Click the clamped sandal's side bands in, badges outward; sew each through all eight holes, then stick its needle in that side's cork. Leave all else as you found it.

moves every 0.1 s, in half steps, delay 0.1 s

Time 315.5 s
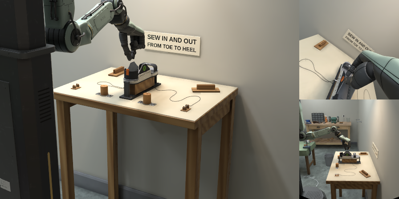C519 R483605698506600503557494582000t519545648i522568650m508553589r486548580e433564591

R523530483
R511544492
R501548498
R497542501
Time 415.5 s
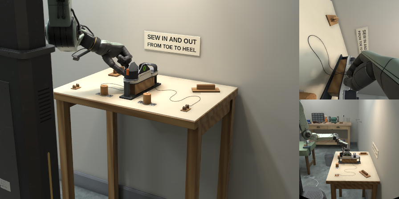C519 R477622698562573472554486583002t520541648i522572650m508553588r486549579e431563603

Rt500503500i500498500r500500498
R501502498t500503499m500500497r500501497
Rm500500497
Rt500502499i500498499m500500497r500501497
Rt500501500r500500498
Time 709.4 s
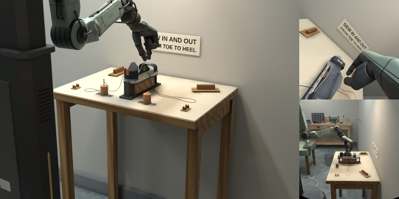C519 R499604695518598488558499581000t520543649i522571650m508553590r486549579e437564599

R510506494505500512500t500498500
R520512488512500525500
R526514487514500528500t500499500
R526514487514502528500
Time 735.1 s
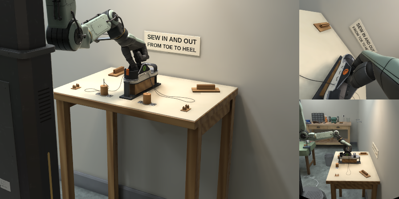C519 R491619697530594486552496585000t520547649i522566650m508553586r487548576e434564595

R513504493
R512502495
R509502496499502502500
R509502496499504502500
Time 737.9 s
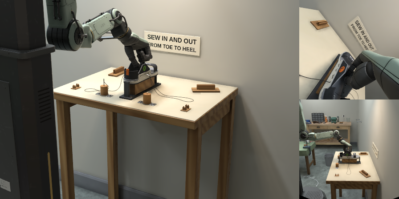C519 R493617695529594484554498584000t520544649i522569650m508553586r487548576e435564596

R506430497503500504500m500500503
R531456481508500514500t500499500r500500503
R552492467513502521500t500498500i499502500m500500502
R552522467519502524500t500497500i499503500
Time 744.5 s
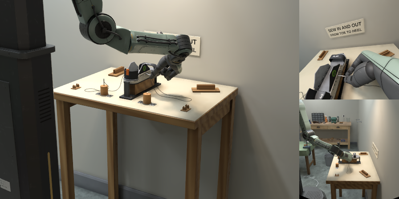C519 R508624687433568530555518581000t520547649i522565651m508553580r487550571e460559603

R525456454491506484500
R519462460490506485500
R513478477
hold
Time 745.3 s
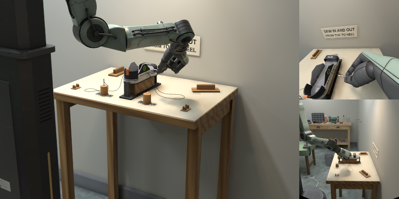C519 R515615677443577528561517577000t520547649i522565651m508553580r487550571e455561598

hold
hold
R520490481497502494500
R541478459493504487500
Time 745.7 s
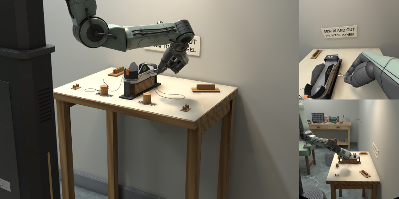C519 R515614677443578528561517577000t520547649i522565651m508553580r487550571e455561598

R554470443492506486500
R563468434490506485500
R570466431491504488500
R570466431493504492500
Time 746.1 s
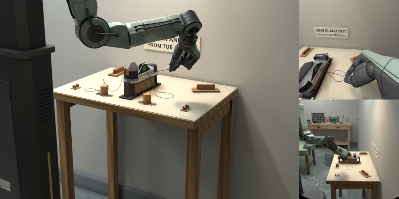C519 R529608663454585525566515573000t520547649i522565651m508553580r487550571e456561596

R570466431495502493500
R570466431496502495500
R571466429496502495500
R571466429
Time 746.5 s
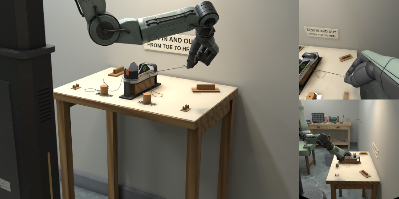C519 R545601648458588523569514571000t520547649i522565651m508553580r487550571e466558594

R570468431497500496500
R573466430496502495500
R571466429496502495500
R570466431
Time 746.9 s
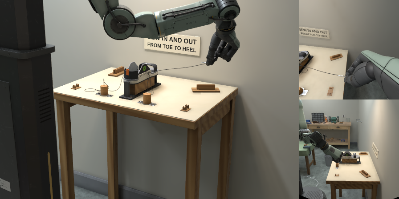C519 R559594635461589522570513570000t520547649i522565651m508553580r487550571e479553591

R571466429497502496500
R571466429496502495500
R571468429496502495500
R569468433
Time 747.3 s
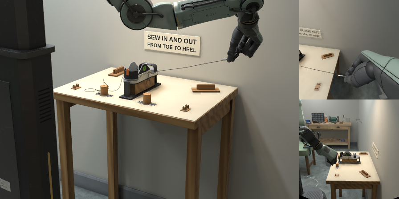C519 R575587619463591521571513569000t520547649i522565651m508553580r487550571e493544585

R556472444497500496500
R542478457
R530486471
R522490480
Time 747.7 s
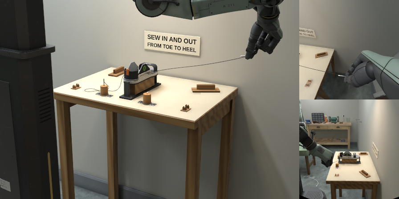C519 R588581606465591520571512569000t520547649i522565651m508553580r487550571e505533580

R510494490
hold
hold
R499500502
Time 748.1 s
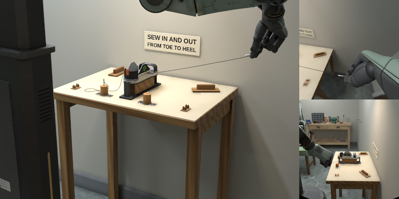C519 R591580604465592520571512569000t520547649i522565651m508553580r487550571e507530578

hold
hold
hold
hold
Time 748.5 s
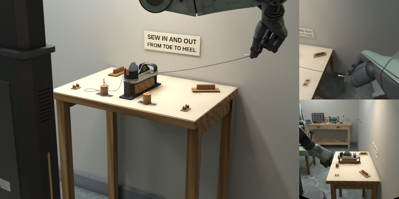C519 R591580604465592520571512569000t520547649i522565651m508553580r487550571e507530578

hold
hold
hold
hold
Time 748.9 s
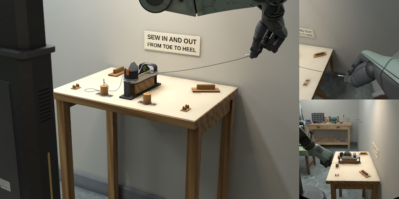C519 R591580604465592520571512569000t520547649i522565651m508553580r487550571e507530578

hold
hold
R504498497
R507496492
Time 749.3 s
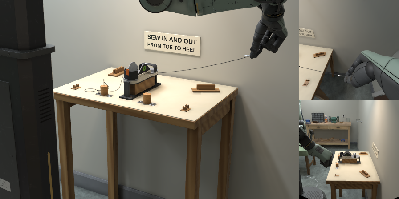C519 R591580604465592520571512569000t520547649i522565651m508553580r487550571e507530578

R509494491
R509496491
R509496491
R508496490
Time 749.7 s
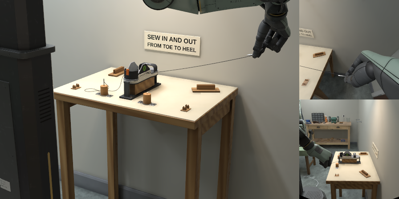C519 R593579602465592520571512569000t520547649i522565651m508553580r487550571e509528577

R503496495
R501498498
hold
hold
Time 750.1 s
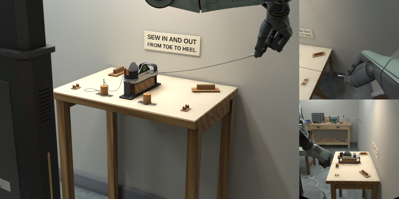C519 R594579601465592520571512569000t520547649i522565651m508553580r487550571e510526577

hold
hold
hold
hold
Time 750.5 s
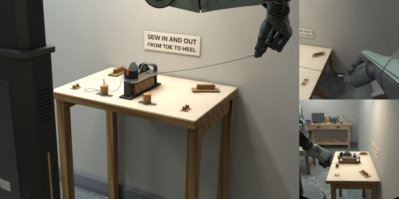C519 R594579601465592520571512569000t520547649i522565651m508553580r487550571e510526577

hold
hold
hold
hold
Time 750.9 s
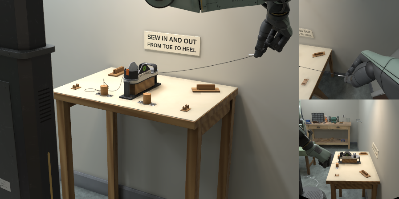C519 R594579601465592520571512569000t520547649i522565651m508553580r487550571e510526577

hold
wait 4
R503498499
R504498497
R502498496
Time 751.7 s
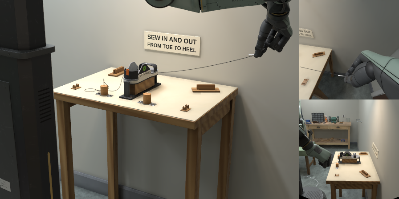C519 R594578601465592520571512569000t520547649i522565651m508553580r487550571e511526577

hold
hold
hold
hold
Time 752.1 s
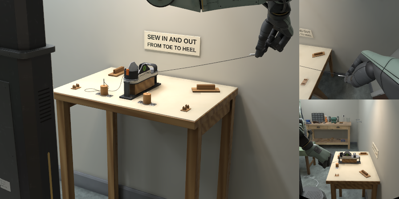C519 R595578600465592520571512569000t520547649i522565651m508553580r487550571e511526576

hold
hold
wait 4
R492510527502500501500
R482520558503500504500
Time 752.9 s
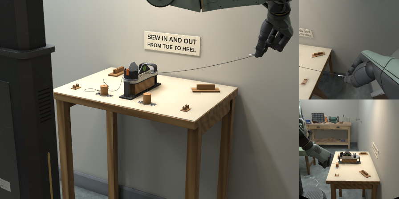C519 R595578600465592520571512569000t520547649i522565651m508553580r487550571e511526576

R473528579503498504500
R470530588502498505500
R469532590503498506500
R470532591504498505500
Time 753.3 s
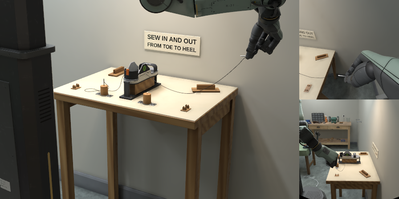C519 R589584616462590521570513570000t520547649i522565651m508553580r487550571e507531584

R469532590504498505500
R465530588503498506500
R460534585503500506500
R455534582504500505500
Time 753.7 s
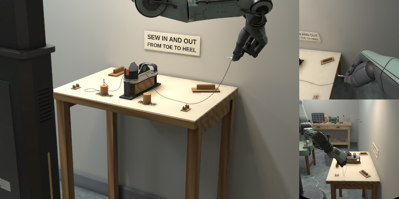C519 R582591636458588522568515571000t520547649i522565651m508553580r487550571e502536592

R449536577506498506500
R443536571505498507500
R435538565503498506500
R429538559503498506500
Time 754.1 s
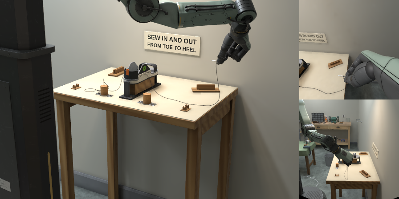C519 R570599653453585524567516573000t520547649i522565651m508553580r487550571e495541599

R423538553506498506500
R418538546506498506500
R414538540503498506500
R415538538503498506500
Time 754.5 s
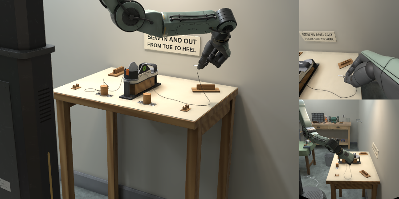C519 R553607665449582526565517574000t520547649i522565651m508553580r487550571e483550602

R416538536505498507500
R417536534
R420534534504498505500
R424530534504498505500
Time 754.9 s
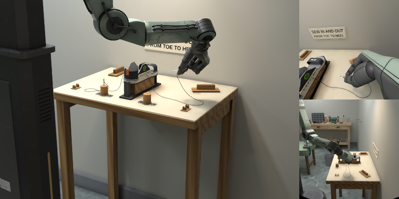C519 R534615673445579527563518575000t520547649i522565651m508553580r487550571e469556602

R431524530503500504500
R435522526501500503500
R438518525
R444514524
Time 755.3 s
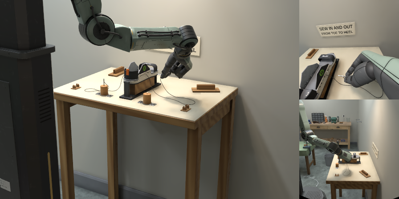C519 R518621680443577528562519576000t520547649i522565651m508553580r487550571e458560601

R457508520
R472502514
R487500507
hold
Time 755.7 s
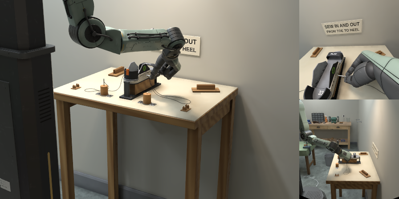C519 R508623684443577527562519576000t520547649i522565651m508553580r487550571e451562599

R500500500
hold
hold
R500500500
hold
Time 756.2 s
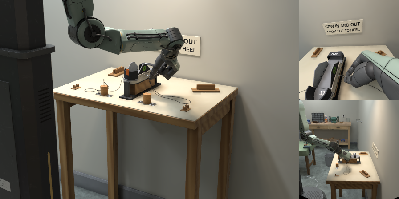C519 R507623684443577528562519576000t520547649i522565651m508553580r487550571e451562599

hold
R498498504
R494498506
R493500505
R494500503
hold
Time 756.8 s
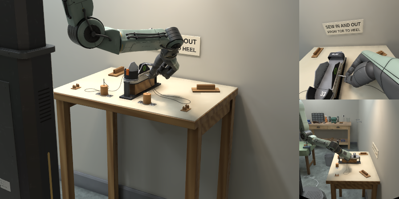C519 R506623685443577528562519576000t520547649i522565651m508553580r487550571e451562599

hold
hold
hold
R496500503501498503500
R493500505501494503500
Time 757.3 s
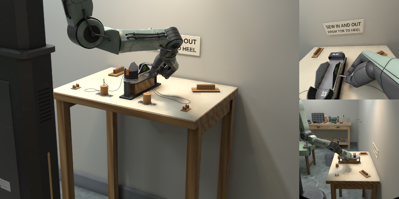C519 R506623685443577528562519576000t520547649i522565651m508553580r487550571e451562599

R492498507500492504500
R492500510499492506500
R492502510499492511500
R491500509499492511500
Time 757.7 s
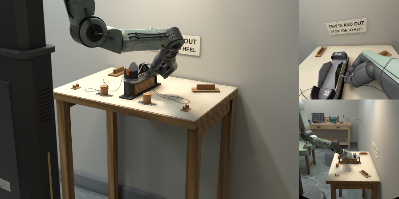C519 R504623687438575525557521579000t520547649i522565651m508553580r487550571e453561601

R492500507501494510500
R494500503504498509500
R497500501
hold
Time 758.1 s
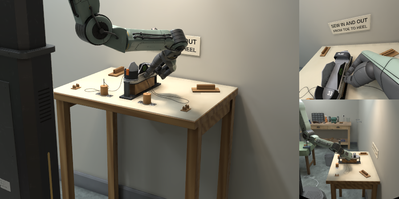C519 R502623688432570522552524582000t520547649i522565651m508553580r487550571e457560603

hold
hold
hold
hold
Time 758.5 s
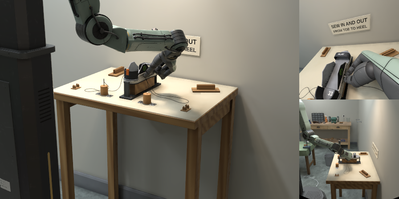C519 R502623688431569523552524582000t520547649i522565651m508553580r487550571e457560603

hold
hold
hold
hold
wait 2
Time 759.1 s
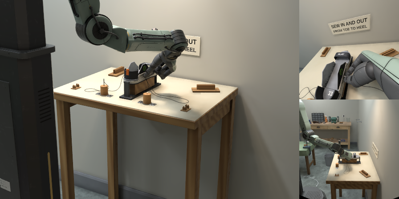C519 R502623688431569523552524582000t520547649i522565651m508553580r487550571e457560603

R501502498501500503500
R501502498503500504500
hold
hold
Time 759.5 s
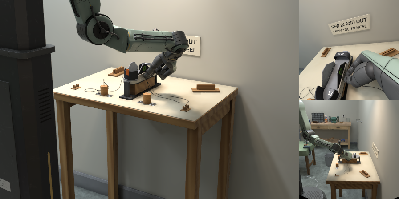C519 R502623688430568524552524582000t520547649i522565651m508553580r487550571e458560603

hold
R500500500
hold
hold
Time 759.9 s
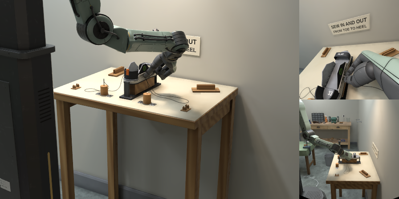C519 R502623688430568524552524582000t520547649i522565651m508553580r487550571e458560603

hold
R499500502
hold
hold
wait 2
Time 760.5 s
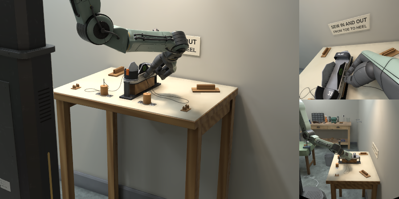C519 R502623688430568524552524582000t520547649i522565651m508553580r487550571e458560603

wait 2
Ri501494498r500500501
Rt500502499i500498499m500499504r500499504
Rt500498499i500504499m500500507r500499507
Rt500496499i499504499m500500507r500499507
Rt500496500i499504500m500500505
hold
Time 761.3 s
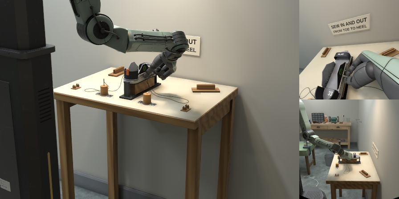C519 R502623688430568524552524582000t519545648i522567650m508553587r487548578e458560603

Rt500499500i500501500
hold
hold
hold
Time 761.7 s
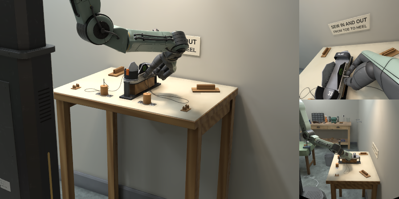C519 R502623688430568524552524582000t519543649i521569650m508552589r487548579e458560603

hold
hold
hold
hold
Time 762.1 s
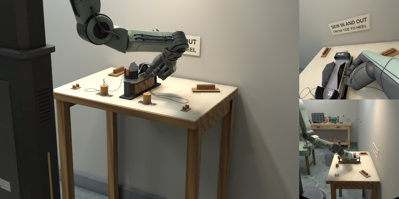C519 R502623688430568524552524582000t519543648i522569650m508552589r487548579e458560603

hold
R504494497
R509490496
R511490497
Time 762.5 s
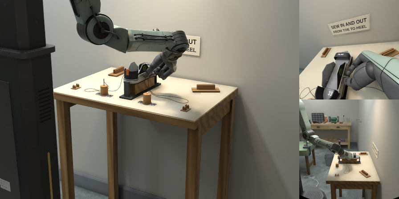C519 R503622688430568524552524582000t519543648i522569650m508552589r487548579e458560603

R511490497
hold
hold
hold
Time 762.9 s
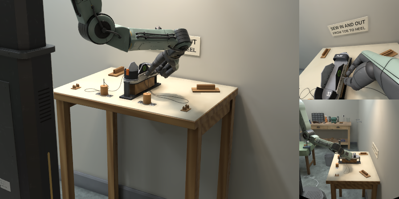C519 R504621687430568524552524582000t519543648i522569650m508552589r487548579e459559604

R497490501495496488500
R496480500489494474500t500499500i500501500
R496476500489496466500
R493476501489496466500
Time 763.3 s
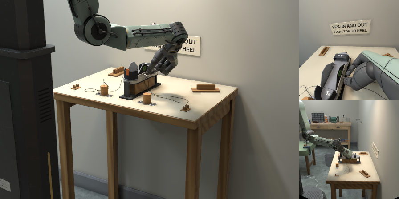C519 R504618687439577518552522582000t519542648i522570650m508552589r487548579e456560603

R493476501487494465500
R495478502487494465500
R494480503489496466500
R492480502489496466500
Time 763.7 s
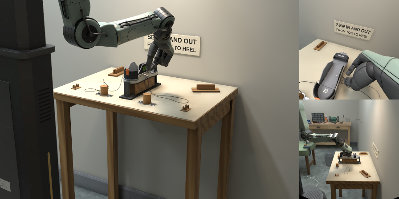C519 R504614687462592509554515583000t519542648i522570650m508552589r487548579e447562600

R489480503487494465500
R485480506487494465500
R483482506488494468500
R482482508488496468500
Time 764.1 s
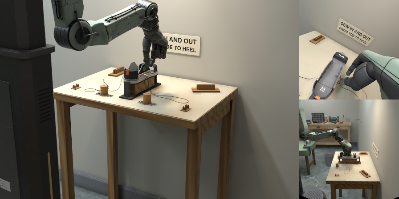C519 R503610687484599500554508584000t519542648i522570650m508552589r487548579e441563597

R478484511487496465500
R474484513487494465500
R474486513488494468500
R477488513489496471500
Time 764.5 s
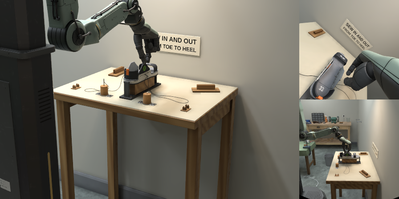C519 R498606689514599490552502585000t519542648i522570650m508552589r487548579e436564595

R486492508494498483500
hold
hold
hold
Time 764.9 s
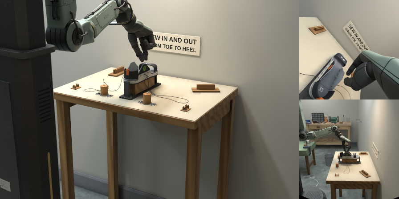C519 R496604690524596486551499586000t519542648i522570650m508552589r487548579e435564594

hold
hold
hold
R480506512498498495500t500501500i500499500
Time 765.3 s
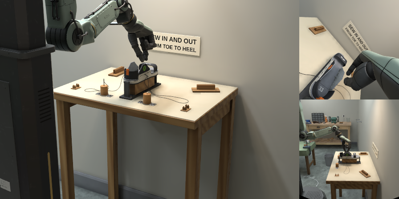C519 R497604690524596486551499586000t519542648i522570650m508552589r487548579e435564594

R463514521497498489500m500500499r500500499
R468530517m500500501r499500500
R487544507499500497500t500501500m500500499r500500499
R501548498m500500501r500500501
